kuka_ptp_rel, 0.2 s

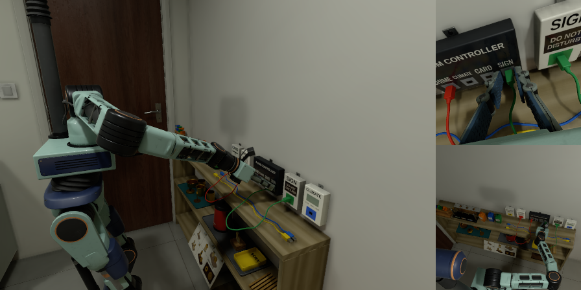R joints 79 95 65 107 18 -31 75, 650 -211 82, 83 -2 -56, -2 -100 0, 25. Torso joints 426. Base. Camera 113 -924 501, 39 88 -28, 91 -41 0

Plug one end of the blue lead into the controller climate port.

PTP_REL {A1 1.34, A2 -4.38, A3 -1.32, A4 1.49, A5 2.66, A6 5.72, A7 -1.74}
